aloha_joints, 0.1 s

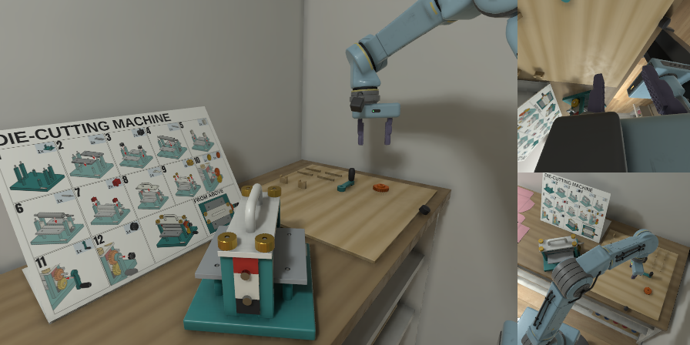R joints 27 27 -3 85 -23 90 7, 510 -240 175, -9 9 -99, -90 -44 4, 49. Torso joints 453. Base. Camera 227 464 336, 64 -70 -32, -75 -66 -3
[0.472, 0.471, -0.048, 1.477, -0.408, 1.573, 0.122, 0.68, 0.453, 0.000, 0.000, 0.000]

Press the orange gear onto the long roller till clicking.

[0.533, 0.448, -0.006, 1.482, -0.433, 1.520, -0.128, 0.68, 0.453, 0.000, 0.000, 0.000]
